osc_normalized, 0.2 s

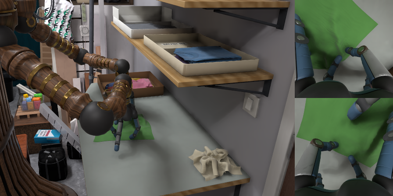R 540 -103 818, 0 0 -100, 93 -36 0, 53, tips 0 -37 178, 146 0 158, 0 36 178, -146 0 158. L 564 137 819, -1 0 -100, -93 36 1, 21, tips 0 19 179, 144 0 160, 0 -22 177, -146 0 158. Camera 379 -1275 1552, 21 89 -41, 98 -22 3

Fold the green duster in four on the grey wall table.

[0.002, 0.000, -0.002, 0.000, 0.000, 0.000, 0.43, 0.000, 0.000, 0.000, 0.000, 0.000, 0.000, 0.006, 0.005, 0.000, 0.000, 0.000, 0.000, 0.000, 0.000, 0.000, 0.000, 0.000, 0.000, 1.00, 0.000, -0.044, -0.007, 0.000, 0.000, 0.000, 0.000, 0.043, -0.017, 0.000, 0.000, 0.000]
